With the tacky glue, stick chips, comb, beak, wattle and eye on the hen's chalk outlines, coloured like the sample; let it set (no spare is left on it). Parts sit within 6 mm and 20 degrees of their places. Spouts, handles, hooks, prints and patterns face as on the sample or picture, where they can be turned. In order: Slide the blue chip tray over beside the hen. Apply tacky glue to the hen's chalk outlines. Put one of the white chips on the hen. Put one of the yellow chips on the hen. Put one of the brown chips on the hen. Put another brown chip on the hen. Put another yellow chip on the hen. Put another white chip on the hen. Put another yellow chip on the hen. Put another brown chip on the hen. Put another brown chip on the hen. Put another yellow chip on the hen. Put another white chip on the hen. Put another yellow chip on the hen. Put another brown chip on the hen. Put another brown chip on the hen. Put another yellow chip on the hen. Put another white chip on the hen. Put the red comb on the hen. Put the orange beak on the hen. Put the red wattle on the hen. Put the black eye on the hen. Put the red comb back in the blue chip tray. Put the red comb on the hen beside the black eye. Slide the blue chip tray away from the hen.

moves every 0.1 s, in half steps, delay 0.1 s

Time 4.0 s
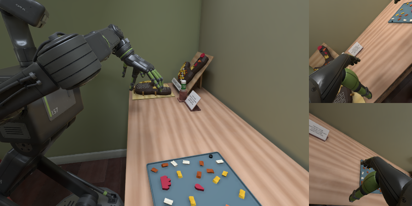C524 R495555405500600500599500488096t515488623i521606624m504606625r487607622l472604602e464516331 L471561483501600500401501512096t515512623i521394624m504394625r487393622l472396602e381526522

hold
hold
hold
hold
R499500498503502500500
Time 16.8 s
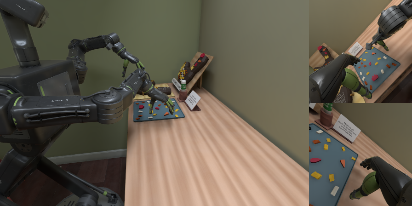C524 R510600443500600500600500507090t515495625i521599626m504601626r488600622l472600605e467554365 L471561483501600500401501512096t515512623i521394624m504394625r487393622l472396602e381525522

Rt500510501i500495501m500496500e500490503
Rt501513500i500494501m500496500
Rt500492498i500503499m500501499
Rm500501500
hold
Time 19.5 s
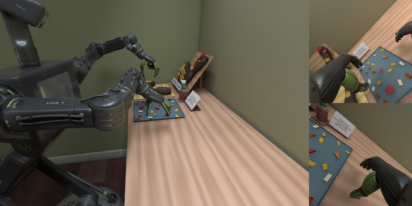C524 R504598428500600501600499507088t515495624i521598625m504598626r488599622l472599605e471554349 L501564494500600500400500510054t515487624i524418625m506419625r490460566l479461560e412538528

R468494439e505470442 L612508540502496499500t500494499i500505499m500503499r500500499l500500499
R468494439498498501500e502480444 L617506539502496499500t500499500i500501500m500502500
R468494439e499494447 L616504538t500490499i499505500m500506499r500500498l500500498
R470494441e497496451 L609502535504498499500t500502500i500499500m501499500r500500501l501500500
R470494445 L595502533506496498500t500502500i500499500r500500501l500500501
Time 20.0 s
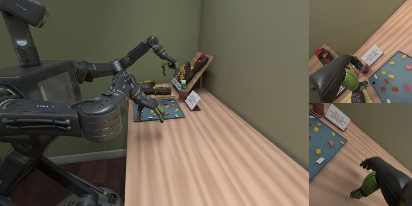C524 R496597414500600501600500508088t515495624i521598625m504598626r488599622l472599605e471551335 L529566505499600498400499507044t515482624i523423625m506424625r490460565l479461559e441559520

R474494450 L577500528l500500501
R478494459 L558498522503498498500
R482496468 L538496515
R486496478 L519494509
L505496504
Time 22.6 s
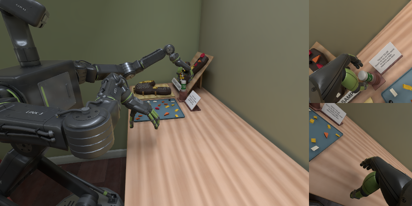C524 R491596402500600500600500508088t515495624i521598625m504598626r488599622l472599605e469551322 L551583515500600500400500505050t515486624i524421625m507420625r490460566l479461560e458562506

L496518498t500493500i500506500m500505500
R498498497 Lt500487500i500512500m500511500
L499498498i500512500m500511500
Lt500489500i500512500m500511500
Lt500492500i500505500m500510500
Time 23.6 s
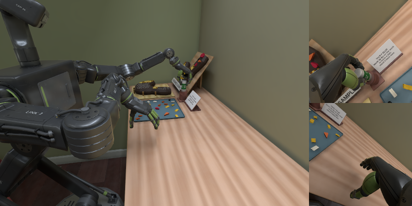C524 R491596402500600500600500508088t515495624i521598625m504598626r488599622l472599605e469551322 L551586515500600500400500505025t515473624i524435625m506432625r490460564l479461558e458563507

L496468498t501482495i499509497m500510497r500500497l501499497
L499454498
L499446498i498510497r500500497
L496430498t502479494i498510497m500511496r500499497l500500498
L491420504l500500498
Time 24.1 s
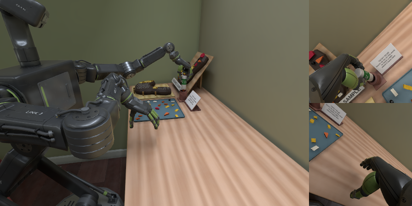C524 R491596402500600500600500508088t515495624i521598625m504598626r488599622l472599605e469551322 L551574515500600500400500505024t515473624i524436625m506433625r490460560l479460554e461558505

L471440521r500499497l500500498
L445470540m499511496l500499498
L419490563500498500500e435504557
L403496577498498501500r499499499
L397498583
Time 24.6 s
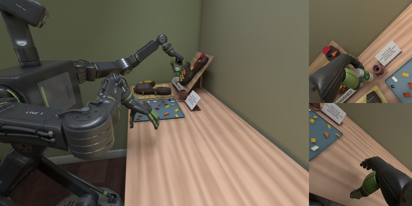C524 R490596402500600500600500508088t515495624i521598625m504598626r488599622l472599605e469551322 L535566528500600500400500504024t515473624i524436625m506433625r490459557l479459552e448555516

L399500582
L403500584r500498499l500499499
L405502588498500501500
L406504592
L407504594
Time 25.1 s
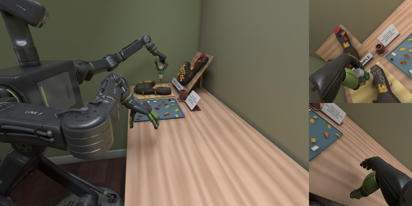C524 R490596402500600500600500508088t515495624i521598625m504598626r488599622l472599605e469551322 L509567552500600500400500504024t515473624i524436625m506433625r490457556l478458551e423549527

L409502590
L415500583e462466505
L429502568e485492503
L447508550e494500502
L468512528e497498502
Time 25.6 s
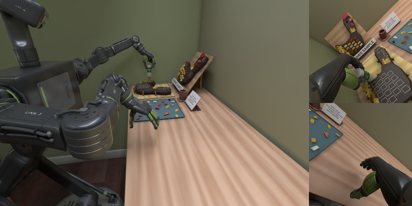C524 R490596402500600500600500508088t515495624i521598625m504598626r488599622l472599605e469551322 L490568572500600500400500504024t515473624i524436625m506433625r490457556l478458551e413540528

L484514509e497498502
L493510500e501500502
Le503500500
hold
hold
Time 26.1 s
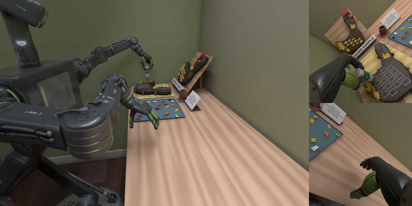C524 R490596402500600500600500508088t515495624i521598625m504598626r488599622l472599605e469551322 L487571575500600500400500504024t515473624i524436625m506433625r490457556l478458551e411539528

hold
hold
L498500494t501479493
hold
L498496497500500500500
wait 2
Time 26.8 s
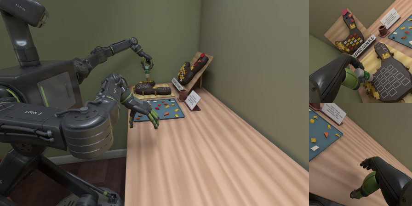C524 R490596402500600500600500508088t515495624i521598625m504598626r488599622l472599605e469551322 L487571575500600500400500504024t515473624i524436625m506433625r490457556l478458551e411539528

hold
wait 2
L499506498
L503514500
L503514500
L499514498
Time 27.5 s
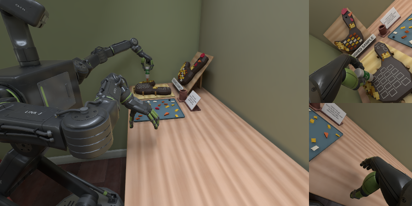C524 R490596402500600500600500508088t515495624i521598625m504598626r488599622l472599605e469551322 L488573575500600500400500504024t515473624i524436625m506433625r490457556l478458551e412540528

L498510497
L498506497500502500500
hold
hold
hold
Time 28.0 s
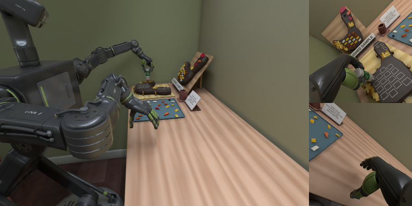C524 R490596402500600500600500508088t515495624i521598625m504598626r488599622l472599605e469551322 L488576575500600500400500505024t515473624i524436625m506433625r490457556l478458551e412540528

L498502497
L498504497
hold
hold
L499492498
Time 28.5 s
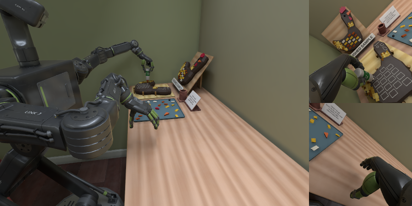C524 R490596402500600500600500508088t515495624i521598625m504598626r488599622l472599605e469551322 L488576575500600500400500505024t515473624i524436625m506433625r490457556l478458551e411540528

L496482498
L478482496
L457490491
L463502492
L485512496
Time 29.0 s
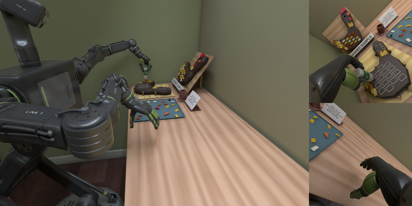C524 R490596402500600500600500508088t515495624i521598625m504598626r488599622l472599605e469551322 L482574574500600500400500505024t515473624i524436625m506433625r490457556l478458551e405536528

L499502498
L499486498
L478484494
L458492493
L467502494
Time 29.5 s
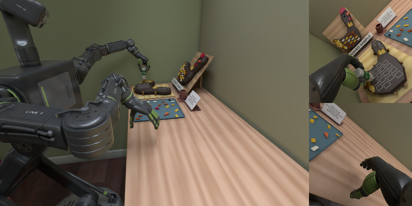C524 R491596402500600500600500508088t515495624i521598625m504598626r488599622l472599605e469551322 L478574574500600500400500505024t515473624i524436625m506433625r490457556l478458551e400533528

L487512495
L499502496
L498486497
L478484496
L458492493
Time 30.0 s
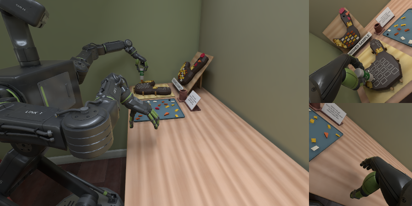C524 R491596402500600500600500508088t515495624i521598625m504598626r488599622l472599605e469551322 L476574573500600500400500505024t515473624i524436625m506433625r490457556l478458551e398533527

L467504494
L488512497t500480494m500512495
L500500497
L501486492
L494484467
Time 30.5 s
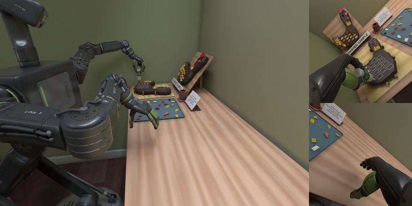C524 R490596402500600500600500508088t515495624i521598625m504598626r488599622l472599605e469551322 L471574572500600500400500505024t514473624i524436625m506433625r490457556l478458551e393531526

L486492443
L489504454
L496512481
L500502497
L506486501t502479493
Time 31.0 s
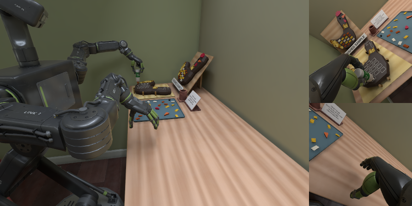C524 R490596402500600500600500508088t515495624i521598625m504598626r488599622l472599605e469551322 L469575564500600500400500505024t514473624i524436625m506433625r490457556l478458551e386529524

L521484502
L536494502
L529508499
L512514499
L500498500
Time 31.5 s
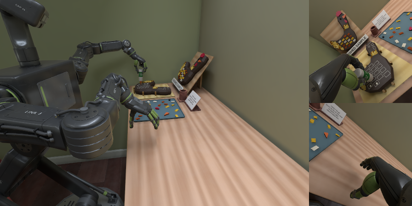C524 R491596402500600500600500508088t515495624i521598625m504598626r488599622l472599605e469551322 L475576565499600500400499505024t514473624i524436625m506433625r490457556l478458551e391530526

L500482500
L520484500
L538492502
L530498501
Lt503479494
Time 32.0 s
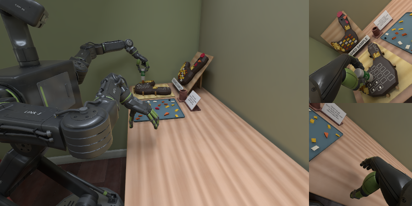C524 R490596402500600500600500508088t515495624i521598625m504598626r488599622l472599605e469551322 L481574566499600500400499505024t514473624i524436625m506433625r490457556l478458551e397532527

hold
hold
hold
hold
L502498499
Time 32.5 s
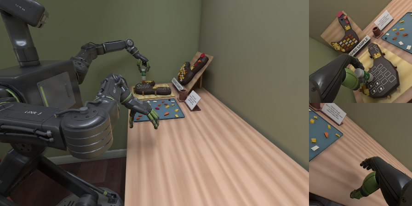C524 R490596402500600500600500508088t515495624i521598625m504598626r488599622l472599605e469551322 L481573566500600500400500505024t515473624i524436625m506433625r490457556l478458551e397532527

hold
hold
hold
L500504500
L501512502500498500500
L502500499
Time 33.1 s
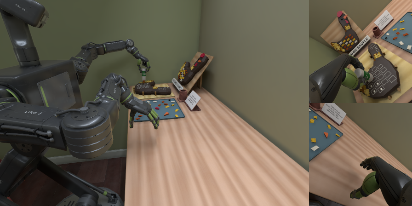C524 R490596402500600500600500508088t515495624i521598625m504598626r488599622l472599605e469551322 L481575567500600500400500505024t515473624i524436625m506433625r490457556l478458551e398533527

L504484499
L521484502502500499500e527504503
L537494503e543514506
L527508500e530514503
L509514499
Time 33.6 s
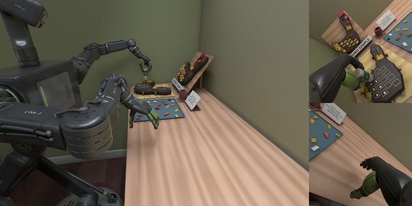C524 R490596402500600500600500508088t515495624i521598625m504598626r488599622l472599605e469551322 L487574567500600500400500504024t515473624i524436625m506433625r490457556l478458551e403534528

L498500497
L499482491
L511484467
L522494448
L515506460
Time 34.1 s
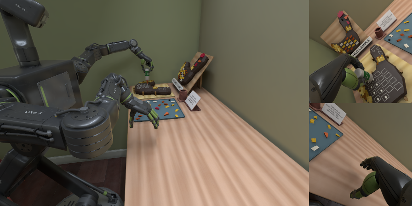C524 R490596402500600500600500508088t515495624i521598625m504598626r488599622l472599605e469551322 L489574563500600500400500504024t515473624i524436625m506433625r490457556l478458551e402533528

L506512484
L500500497
L494484499
L475482496
L460492492
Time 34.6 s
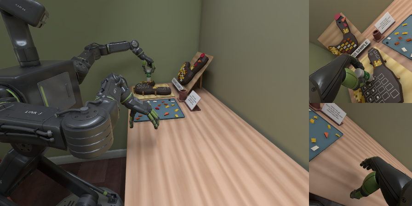C524 R490596402500600500600500508088t515495624i521598625m504598626r488599622l472599605e469551322 L491574560500600500400500504024t515473624i524436625m506433625r490457556l478458551e402533527

L468504493
L488512497
L499500498
L496486498
L477484495
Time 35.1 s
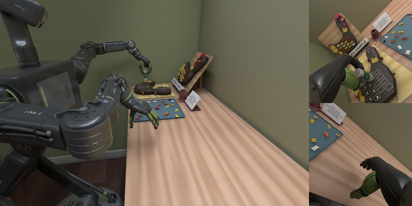C524 R490596402500600500600500508088t515495624i521598625m504598626r488599622l472599605e469551322 L485575559500600500400500504024t515473624i524436625m506433625r490457556l478458551e396530526

L460492492
L468504493
L488512497
L499502498
L497486500
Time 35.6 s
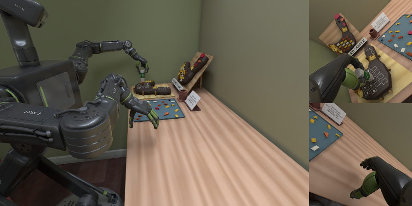C524 R490596402500600500600500508088t515495624i521598625m504598626r488599622l472599605e469551322 L479575558500600500400500504024t515473624i524436625m506433625r490457556l478458551e391528525

L477484495
L460492492
L468504493
L488510497
L500500497
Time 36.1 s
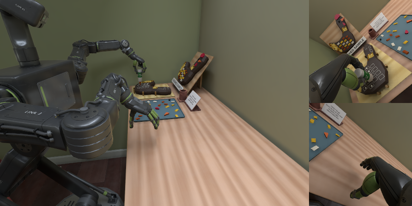C524 R490596402500600500600500508088t515495624i521598625m504598626r488599622l472599605e469551322 L473574558500600501400500504024t515473624i524436625m506433625r490457556l478458551e385527524

L501486494
L496486466
L488492442
L489504454499500498500
L494512482
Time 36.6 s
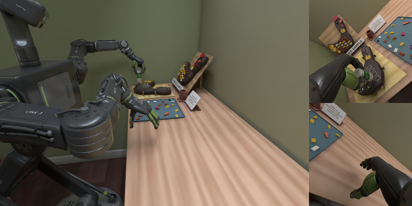C524 R490596402500600500600500508088t515495624i521598625m504598626r488599622l472599605e469551322 L473574551500600501400500504024t515473624i524436625m506433625r490457556l478458551e382525522

L499502498
L506486501
L523484501e525496507
L538494502e538502512
L530508501e530506511
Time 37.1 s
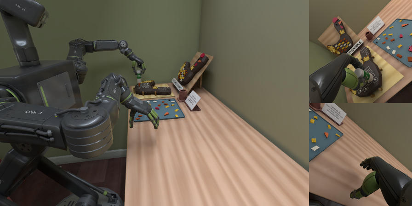C524 R490596402500600500600500508088t515495624i521598625m504598626r488599622l472599605e469551322 L474573550500600500400500504024t515473624i524436625m506433625r490457556l478458551e382525522

L510512500
L497498500
L500484497
L520484500
L538494502
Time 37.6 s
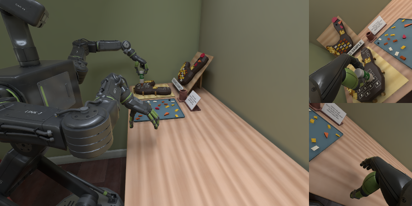C524 R490596402500600500600500508088t515495624i521598625m504598626r488599622l472599605e469551322 L479573550500600500400500504024t515473624i524436625m506433625r490457556l478458551e388525524

L530508501
L510514500
L499500498
L500484497
L520484500
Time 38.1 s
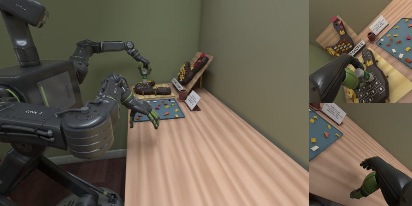C524 R490596402500600500600500508088t515495624i521598625m504598626r488599622l472599605e469551322 L484575551500600499400500504024t515473624i524436625m506433625r490457556l478458551e391527525

L537494503
L528508502
L510512500
L499498498
L499482496502500499500
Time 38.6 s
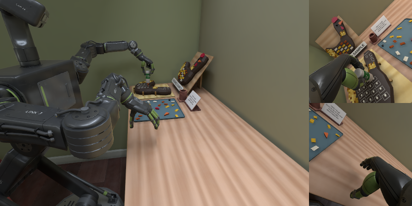C524 R491596402500600500600500508088t515495624i521598625m504598626r488599622l472599605e469551322 L490575552500600499400500504024t515473624i524436625m506433625r490457556l478458551e397529526

L512476489
L530478481
L560482467
L585488454e575534508
L584494452
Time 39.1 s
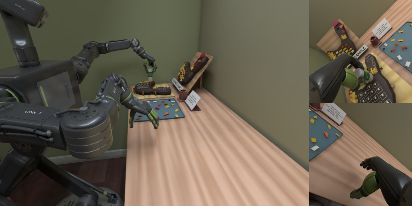C524 R490596402500600500600500508088t515495624i521598625m504598626r488599622l472599605e469551322 L499570546500600500400500504024t515473624i524436625m506433625r490457556l478458551e407533528

L567498459
L541502475
L518508487
L503504493
hold
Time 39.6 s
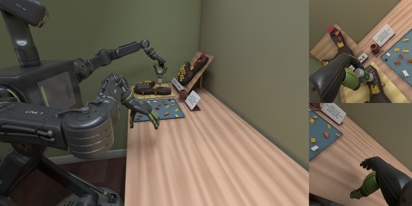C524 R491596402500600500600500508088t515495624i521598625m504598626r488599622l472599605e469551322 L512572540500600500400500504024t515473624i524436625m506433625r490457556l478458551e417543528

hold
L499496498
hold
hold
L493500497
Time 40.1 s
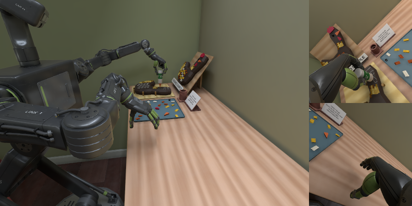C524 R491596402500600500600500508088t515495624i521598625m504598626r488599622l472599605e469551322 L512572539500600500400500504024t515473624i524436625m506433625r490457556l478458551e418544528

L490506497
L492512496
L496514498
L497500500
L503484498
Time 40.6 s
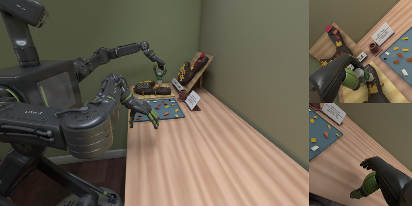C524 R490596402500600500600500508088t515495624i521598625m504598626r488599622l472599605e469551322 L511575539500600500400500504024t515473624i524436625m506433625r490457556l478458551e415541528

L531484488
L558492481
L547506483501500502500
L520510490
L499500496
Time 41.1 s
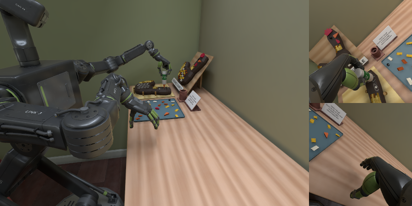C524 R491596402500600500600500508088t515495624i521598625m504598626r488599622l472599605e469551322 L521575537499600500400499504024t515473624i524436625m506433625r490457556l478458551e430556525

L494484499
L502482523t501479494
L509492547
L510504537
L502512513
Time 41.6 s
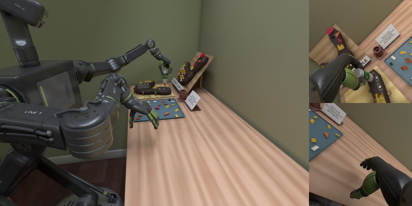C524 R491596402500600500600500508088t515495624i521598625m504598626r488599622l472599605e469551322 L522574544500600500400500504024t515474624i524436625m506433625r490457556l478458551e435557522

L497502500
L498484497
L521482488
L549490475
L543502477
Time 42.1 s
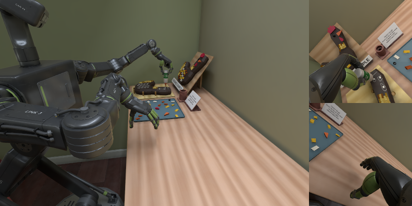C524 R490596402500600500600500508088t515495624i521598625m504598626r488599622l472599605e469551322 L524574544500600500400500504024t515474624i524436625m506433625r490457556l478458551e438557521

L516512488
L496502498502500499500
L494482499
L501470492
L512464479
